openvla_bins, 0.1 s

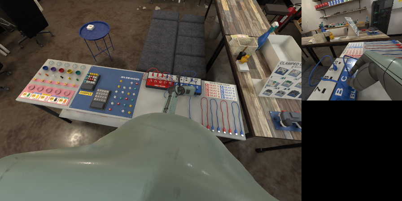R 312 -112 1032, 12 -24 96, 97 23 -7, 1, tips 19 43 148, 22 70 149, 8 55 75, -13 52 67. Base. Camera 921, 0 -47 -88

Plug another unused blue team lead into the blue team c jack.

129 127 127 128 128 128 0 128 124 129 129 131 129 128 128 128 128 128 128 128 128 128
